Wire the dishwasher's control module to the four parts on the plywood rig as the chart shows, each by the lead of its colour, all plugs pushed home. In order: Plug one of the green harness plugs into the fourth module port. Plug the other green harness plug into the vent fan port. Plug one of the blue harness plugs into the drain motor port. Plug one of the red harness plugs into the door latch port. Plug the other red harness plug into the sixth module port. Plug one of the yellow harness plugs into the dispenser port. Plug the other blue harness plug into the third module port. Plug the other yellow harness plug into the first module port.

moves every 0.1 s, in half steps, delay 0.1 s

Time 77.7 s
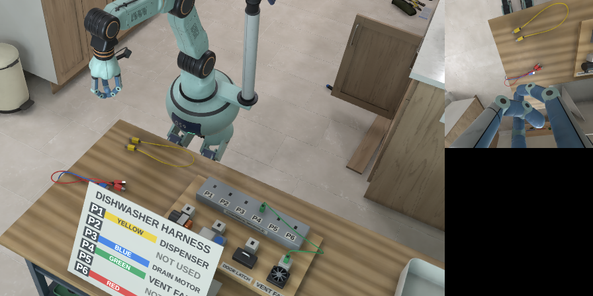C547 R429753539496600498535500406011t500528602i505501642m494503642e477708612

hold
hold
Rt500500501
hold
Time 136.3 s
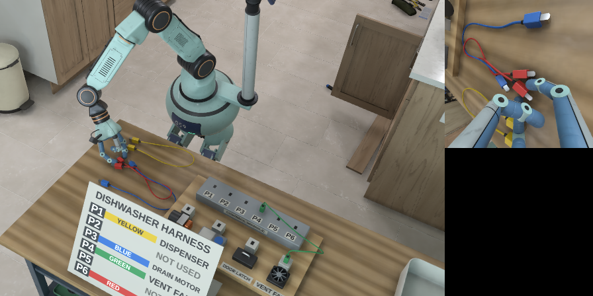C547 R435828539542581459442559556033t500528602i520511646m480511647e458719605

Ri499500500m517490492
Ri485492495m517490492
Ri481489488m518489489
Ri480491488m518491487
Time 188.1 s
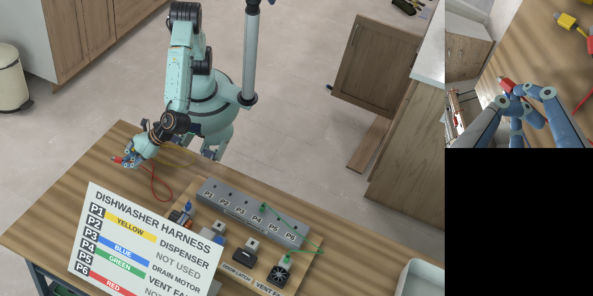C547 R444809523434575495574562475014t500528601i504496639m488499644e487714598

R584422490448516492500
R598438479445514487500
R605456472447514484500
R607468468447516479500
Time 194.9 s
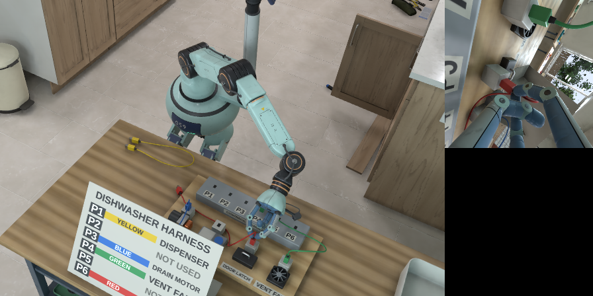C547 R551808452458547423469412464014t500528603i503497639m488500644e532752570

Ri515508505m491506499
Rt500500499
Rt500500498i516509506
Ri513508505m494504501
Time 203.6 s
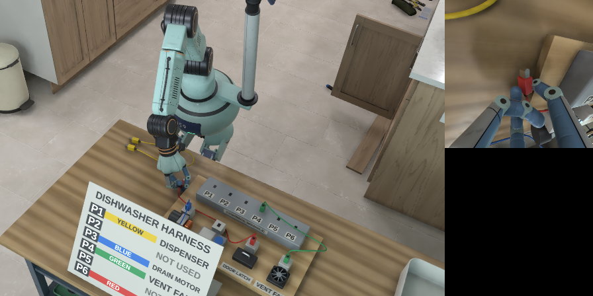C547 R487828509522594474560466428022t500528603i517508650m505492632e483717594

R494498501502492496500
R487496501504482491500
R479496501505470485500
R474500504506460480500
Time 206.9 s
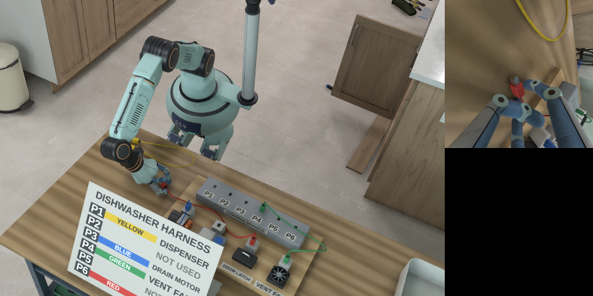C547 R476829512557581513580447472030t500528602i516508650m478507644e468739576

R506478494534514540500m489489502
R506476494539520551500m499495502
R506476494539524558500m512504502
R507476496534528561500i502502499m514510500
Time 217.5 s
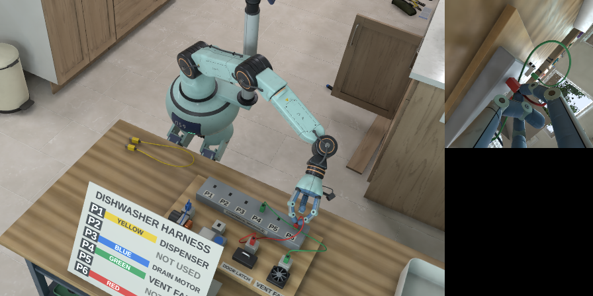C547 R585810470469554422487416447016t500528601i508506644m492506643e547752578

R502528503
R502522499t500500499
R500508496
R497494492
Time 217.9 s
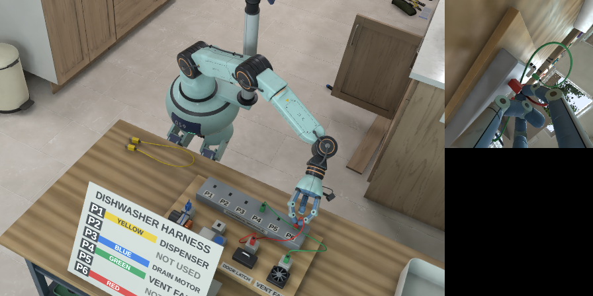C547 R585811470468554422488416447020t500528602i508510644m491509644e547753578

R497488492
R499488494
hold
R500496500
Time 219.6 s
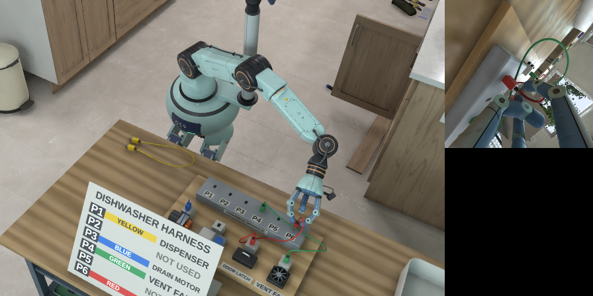C547 R585809469469555423487417446027t500528602i516509646m484508646e546752578

hold
R502474525503496501500
R497446552505492504500
R468438570510488512500
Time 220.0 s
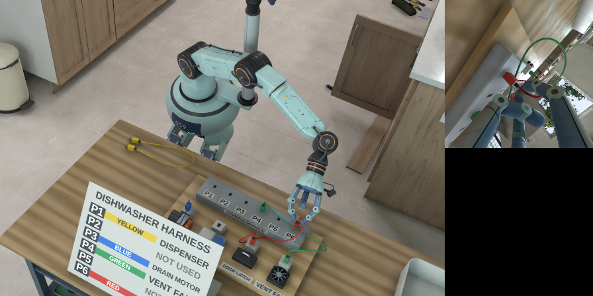C547 R585805472470556423489417445026t500528602i515508647m485508647e545749579

R436450575517488520500
R412464574521486527500
R401478567525484532500
R395486566528484537500
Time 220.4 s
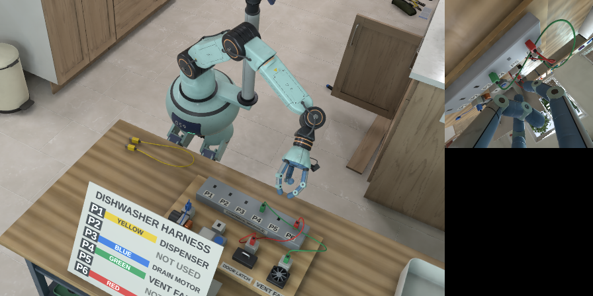C547 R571796488469560426508424435026t500528602i515508647m485508647e533729589

R395490566531482537500
R397494565531480537500
R396496563533478538500
R396496563534478540500
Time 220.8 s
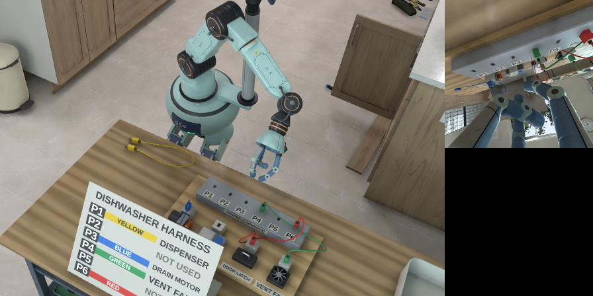C547 R548794502463565434537445425026t500528603i515509647m485508647e519716598

R398496564533478538500
R398498564535476537500
R397498562537476536500
R396498563538478535500
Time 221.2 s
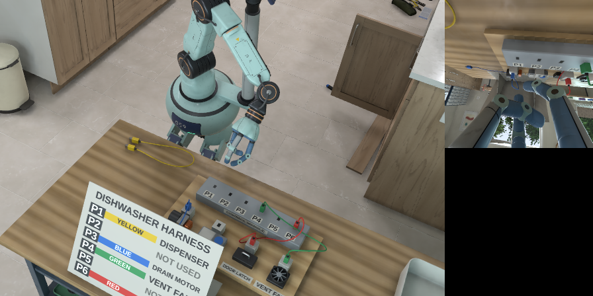C547 R526793516456569442563478425026t500528602i515509647m485508647e506708608

R398500564539478532500
R397500565538478530500
R397500565537480529500
R397504565538484526500
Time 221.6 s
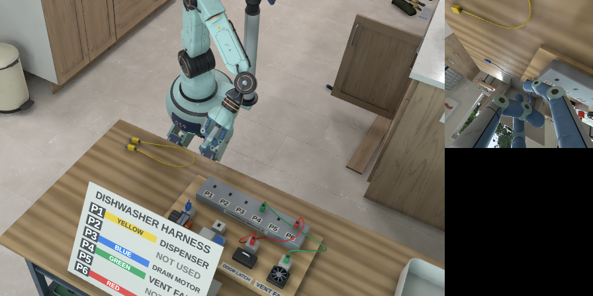C547 R504793531449572453576513436026t500528603i515509647m485508647e495704619

R397506562539486525500
R397510562540490522500
R397518565542492521500
R400528563542496518500
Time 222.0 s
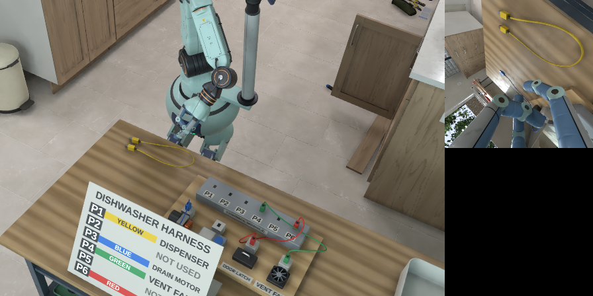C547 R482795545441574468577541452026t500528602i515509647m485508647e488702630

R402538559546500516500
R413554550546502513500
R422570544550504511500
R439576534546506509500
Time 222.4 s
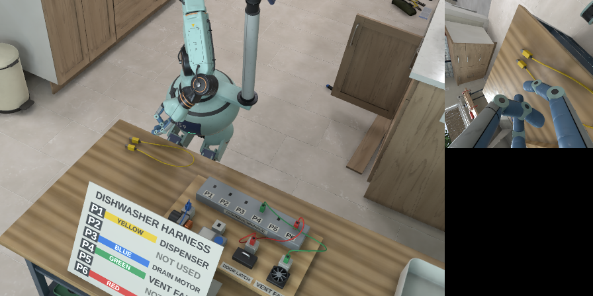C547 R462805558433574492572562471026t500528603i515509647m485508647e489702629

R457574522536506505500
R474564512527504502500
R486550504518504503500
R494528501508502502500
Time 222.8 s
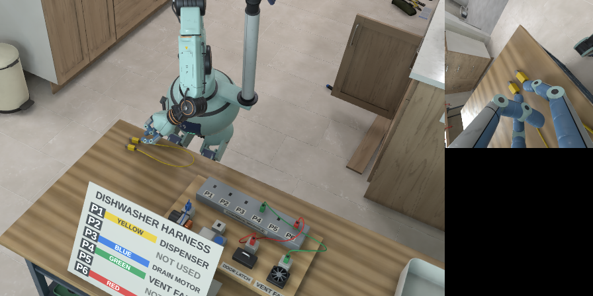C547 R453820562431571513570570485026t500528602i515509647m485508647e489707610

hold
hold
hold
hold
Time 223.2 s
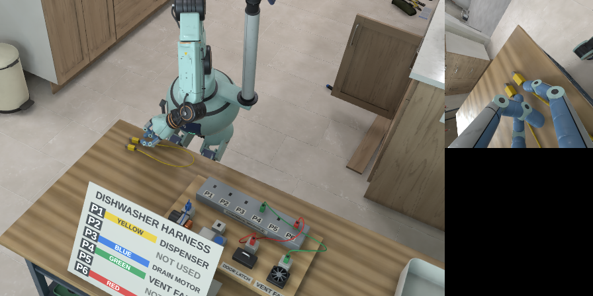C547 R453822563431570514569571486026t500528602i515509647m485508647e489709606

hold
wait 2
R494506501500504500500
R489514502499508498500
R488516503501508497500
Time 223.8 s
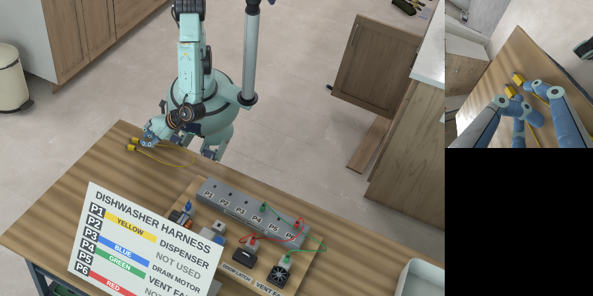C547 R452823563431571516569571484026t500528603i515509647m485508647e489709605

R488514503501506497500
R492514503499504498500
R496514500
R500512500
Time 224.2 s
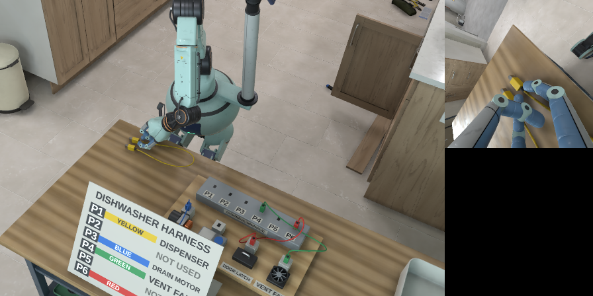C547 R450827564433572518569570481026t500528602i515509647m485508647e488711603

R500508500
hold
hold
hold
Ri483490491m518490491
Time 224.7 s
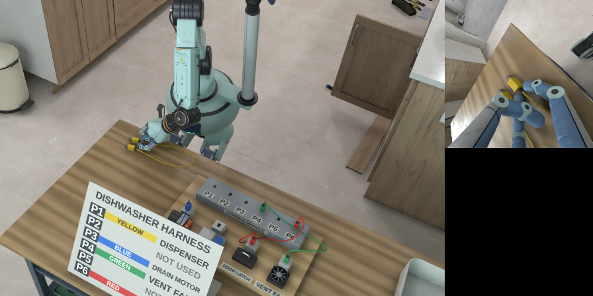C547 R450828564433572518569570481026t500528602i515509647m485508647e488712601

Ri481489488m519489488
Ri481489487m519490487
Ri481492486m519492486
Ri480495486m520495486
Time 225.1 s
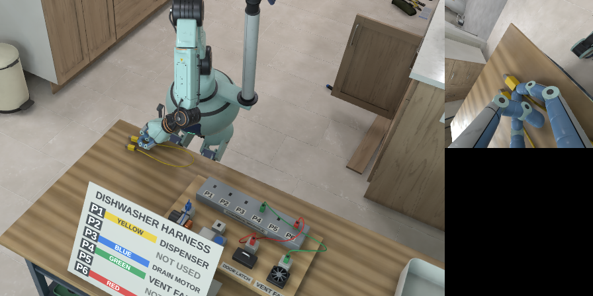C547 R450828564433572518569570481013t500528603i507499642m493499642e488712601

hold
Ri480498487m520498487
Rt500500499
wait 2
R514466491488496500500
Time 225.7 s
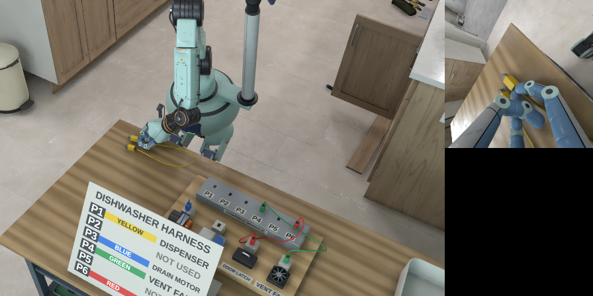C547 R450828564433572518569570481013t500528602i507498641m493498641e488712601

R527428483474494500500
R537410469457500499500
R543410452442508498500
R548418437436514495500
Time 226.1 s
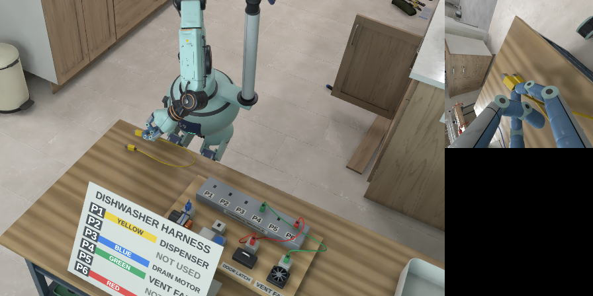C547 R456813558433574500570563466013t500528602i507498641m493498641e489705615

R552426429431516491500
R561440424432520486500
R568454420434522482500
R574466418436522477500
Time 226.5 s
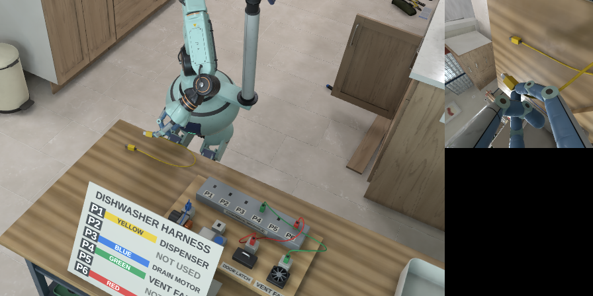C547 R469798542436572472566531432013t500528602i507498641m493498641e489702627

R578474418438524473500
R581480418440524469500
R582488420443524465500
R579492419445526461500
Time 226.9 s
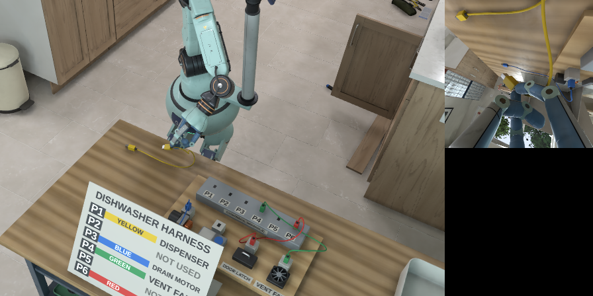C547 R486792523444567451553484417013t500528602i507498641m493498641e491703622

R577494416448526459500
R574496411449526456500
R574500407451528455500
R570504401452526454500
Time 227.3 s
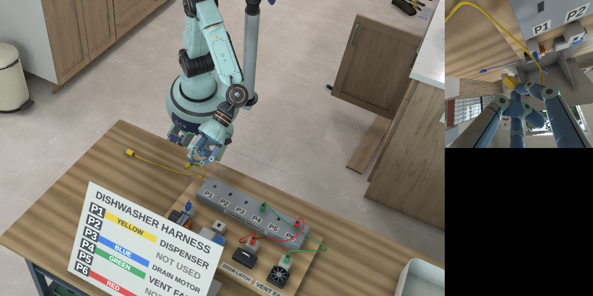C547 R502790504452561438523440423013t500528602i507498641m493498641e497707611

R565508397456524457500
R561512393460524459500
R556518394464520461500
R547532406473514472500
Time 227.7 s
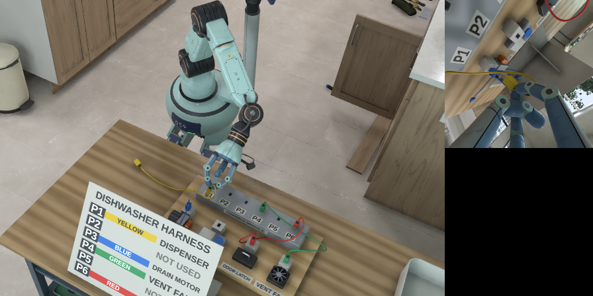C547 R517791482457555429487418445013t500528602i507498641m493498641e506715596

R538542422482508483500
R525550449
R509548478501500502500
R500532493
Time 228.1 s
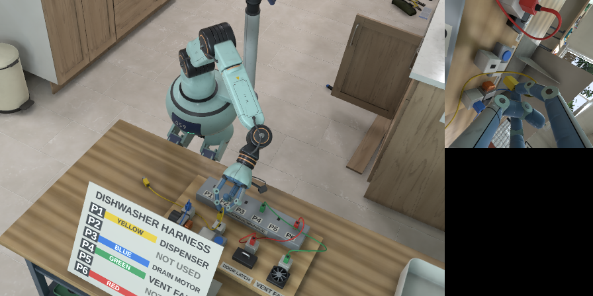C547 R524800468459552425474415455013t500528602i507498641m493498641e513726583

hold
hold
hold
hold
hold
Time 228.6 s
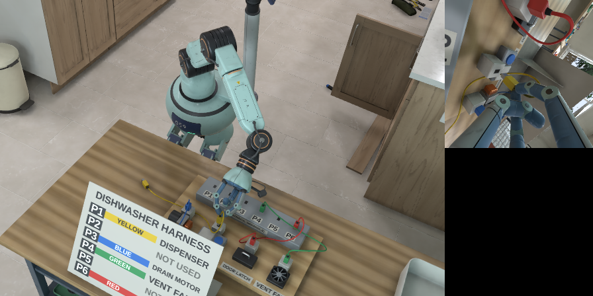C547 R524802467458553426475415454013t500528602i507498641m493498641e514728581

hold
R500502500505500497500
R498504501509500492500
R498504501511500491500
R498506501512500493500
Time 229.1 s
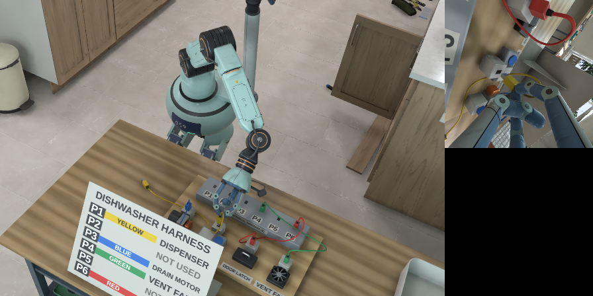C547 R524803467460557428472418450013t500528602i507498641m493498641e513728581

R501508502508500495500
R500508500
R500508500
R500510500
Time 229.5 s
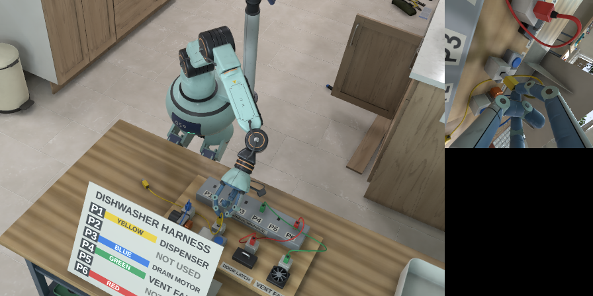C547 R524805468462562431470421446013t500528602i507498641m493498641e513728581

R501510502
R501508502
R501508502
R502508499
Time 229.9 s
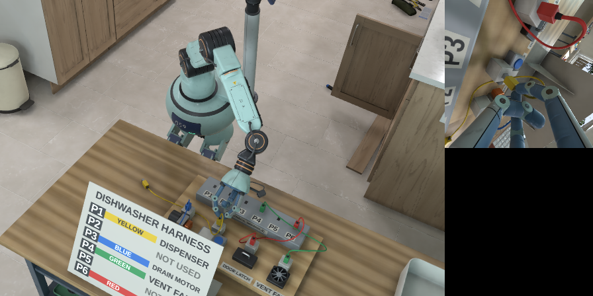C547 R524806468462562431470421446013t500528602i507498641m493498641e513729580

R502508499
hold
hold
hold
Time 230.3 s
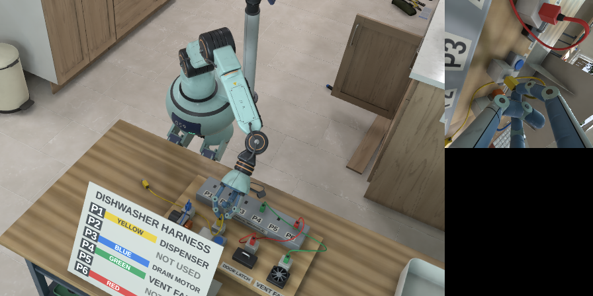C547 R524807468462562431470421446012t500528602i507499641m493499641e513729580

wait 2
R500506500
R500510500
R501516502
R502522503
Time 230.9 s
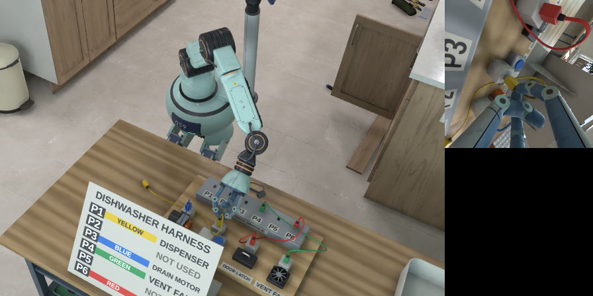C547 R524807468462561431470421447012t500528602i507499641m493499642e513729580

R502526503
R502530503t500500501
R502532503i480493486m520493486
R502532503i480493486m520493486
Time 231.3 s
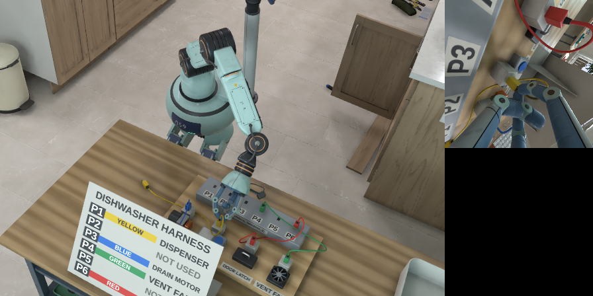C547 R524809469462561430470421447013t500528602i507503642m493503642e514729580

R503530501t500500499
R501526497
R499512494m520488485
R495498492
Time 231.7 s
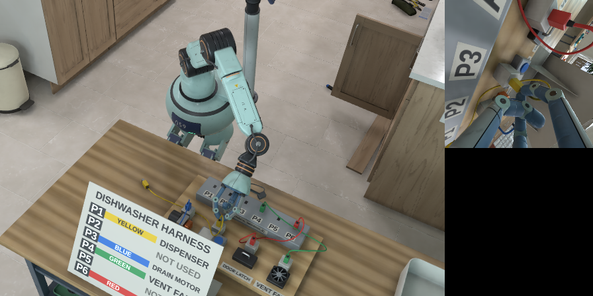C547 R525810470462560430470420448017t500528602i508508643m493508643e514730580

R495492492
R496490493t500500501
Ri480496486m520496486
Ri479498487m520498487
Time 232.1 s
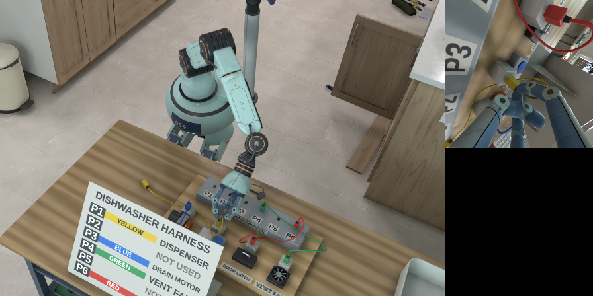C547 R524809468462562431470421446012t500528602i508500642m493500642e513729580

R500496500i479499487
hold
Rt500500499m520499487
hold
Ri500503500m498503501
Ri511506501m489506501
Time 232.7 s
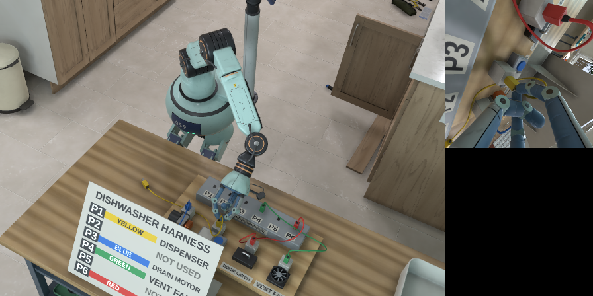C547 R524809468462562431470421446012t500528602i507499642m493499642e513729580

Ri509506499m491506499
Rt500500501i512507501m489506501
Ri505505504m494505504
Ri501504505m499504505
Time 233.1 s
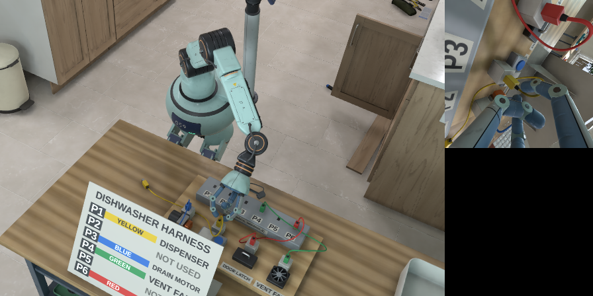C547 R524808468462562431470421446024t500528602i516505641m485505641e513729580

Ri497502504m502502504
hold
Rt500500499
hold
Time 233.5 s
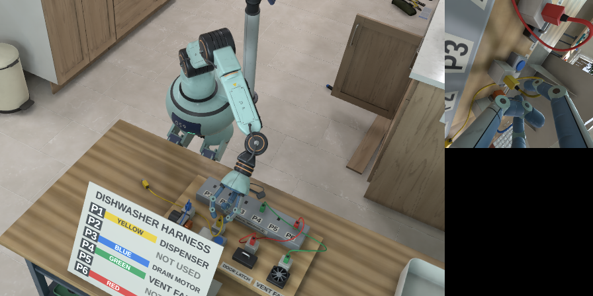C547 R524808468462562431470421446027t500528602i516509646m484508647e513729580

Rm501500500
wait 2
R507470522499498498500t500500501
R504438545497494499500
R469422548502494511500
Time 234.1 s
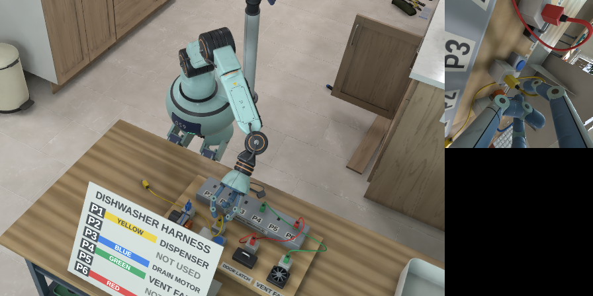C547 R524806469463562431470421446026t500528602i515508646m485508647e513727582

R426428537512496526500
R399448523526494541500
R392468516538490549500
R394484512546488551500
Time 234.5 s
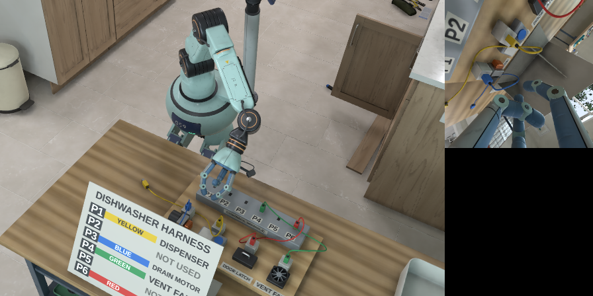C547 R511791478456560433486422439026t500528602i515508646m485508647e506718591

R397488513552488552500
R403494511556486548500
R408498511560486543500
R409500510566486537500
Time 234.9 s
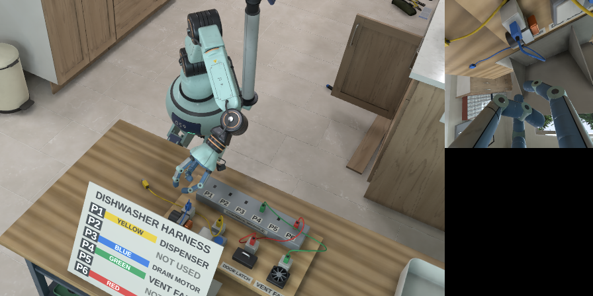C547 R489788481439562451519451415026t500528602i515508646m485508647e502719589

R411502509567484531500
R409504510568484526500
R409506510569484520500
R407514509571482512500
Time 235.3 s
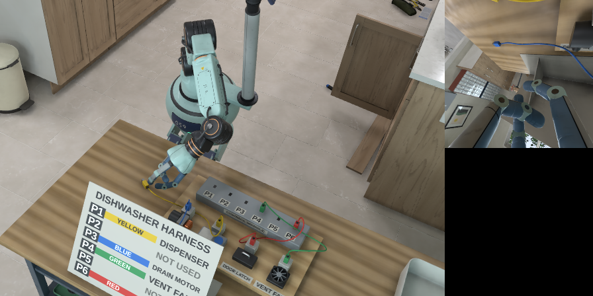C547 R469789484429565474536503407026t500528602i515508646m485508647e498725583

R407522509574482505500
R407534509573480499500
R413548508568480492500
R421570510568480488500
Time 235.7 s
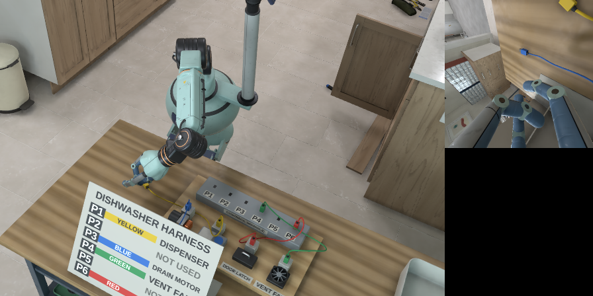C547 R449794487428569500547550428026t500528602i515508646m485508647e492736572

R436588507561480485500
R451594505550484485500
R465586505535488488500
R477574505520494494500
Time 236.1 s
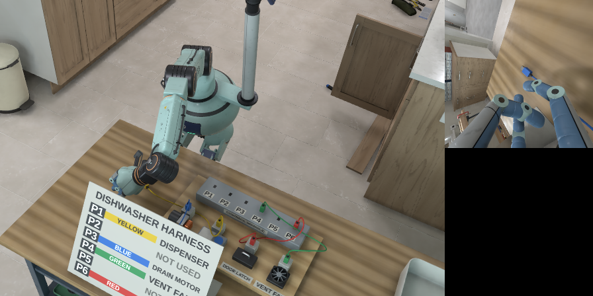C547 R435811489434571523562569463026t500528602i515508646m485508647e485756561

R486556504509500499500
R494530501
hold
R503500501500500500500
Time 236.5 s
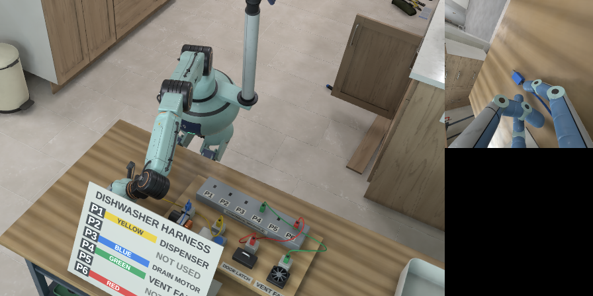C547 R431823490435571529564571471026t500528602i515508646m485508647e483766558

hold
R500500500
hold
hold
